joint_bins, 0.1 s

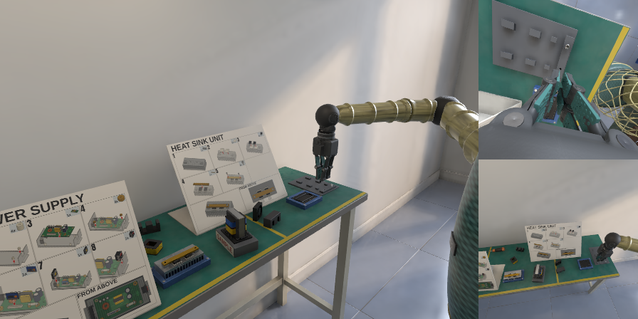R joints 121 82 62 122 -85 -90 -26, 564 -458 82, 1 0 -100, -91 42 -1, 8. Torso joints 519. Base. Camera 359 738 566, 40 -85 -33, -91 -42 -2

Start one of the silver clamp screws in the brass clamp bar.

129 127 129 128 130 127 129 1 128 128 128 128
